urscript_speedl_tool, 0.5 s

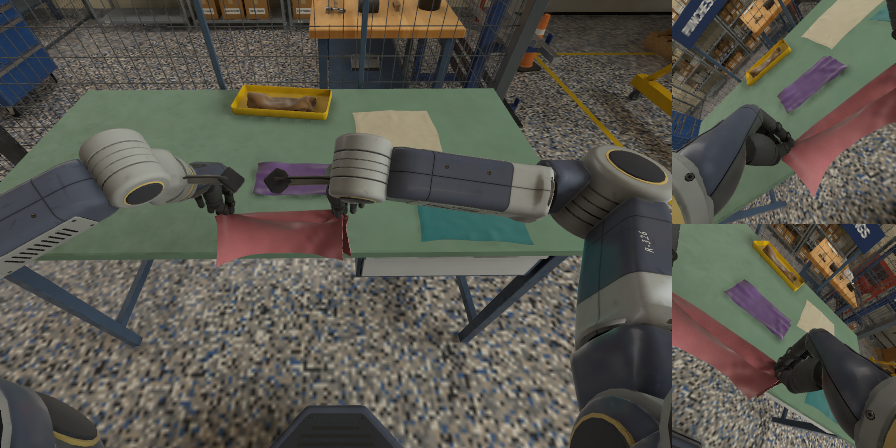R 6 434 369, 0 100 1, -7 -1 100, 0, tips 17 43 123, 22 49 125, 5 50 126, -12 47 122, -28 49 110. L -210 433 369, 0 100 1, -7 1 -100, 0, tips 15 -48 122, 23 -51 126, 3 -46 125, -13 -47 121, -28 -49 110. Base. Head 0 52. Camera 1455, 0 79 61, 100 0 0

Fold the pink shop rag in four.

speedl(in_tool([0.000, 0.000, 0.003, 0.00, 0.00, 0.00]), a=5) # right
rq_move(255) # right
set_thumb([0.000, 0.000, 0.000]) # right
set_index([0.000, 0.000, 0.000]) # right
set_middle([0.000, 0.000, 0.000]) # right
set_ring([0.000, 0.000, 0.000]) # right
set_little([0.000, 0.000, 0.000]) # right
speedl(in_tool([0.000, 0.000, 0.003, 0.00, 0.00, 0.00]), a=5) # left
rq_move(255) # left
set_thumb([0.000, 0.000, 0.000]) # left
set_index([0.000, 0.000, 0.000]) # left
set_middle([0.000, 0.000, 0.000]) # left
set_ring([0.000, 0.000, 0.000]) # left
set_little([0.000, 0.000, 0.000]) # left
set_base([0.000, 0.000, 0.000])
set_head([0.00, 0.00])
